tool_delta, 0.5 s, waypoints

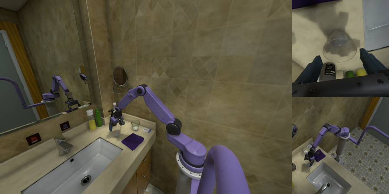R -268 524 736, -27 94 21, -61 0 -80, 94. Camera 620, 0 32 95, 100 0 0

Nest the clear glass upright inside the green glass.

R507501516500500500486
